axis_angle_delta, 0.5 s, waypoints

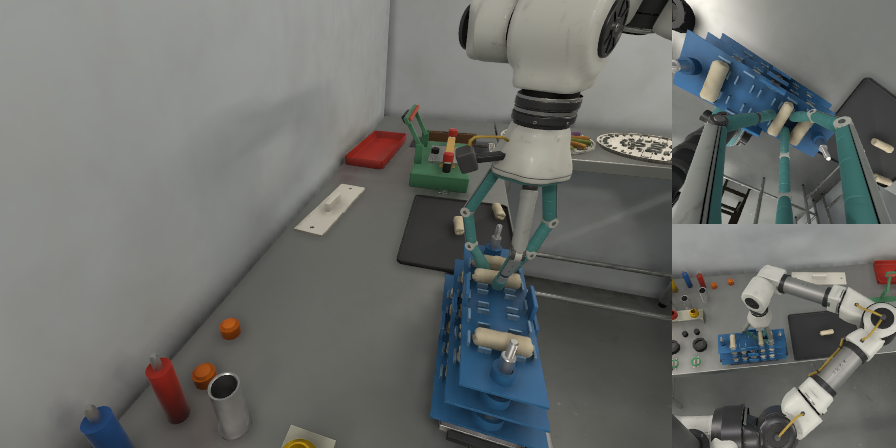R 438 -157 113, 0 0 -100, 11 -99 0, 22, tips 0 -21 200, 13 9 199, -13 9 199. Base. Camera 488 263 414, 35 -78 -52, -92 -40 -2

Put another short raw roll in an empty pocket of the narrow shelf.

position: -0.1 -1.6 4.9; rotation: -0.20 0.15 -0.97 3.1; gripper: 3.9; thumb: 0.0 -0.6 0.0; index: 0.9 0.4 0.1; middle: -0.9 0.4 0.1
base: 0.0 0.0 0.0
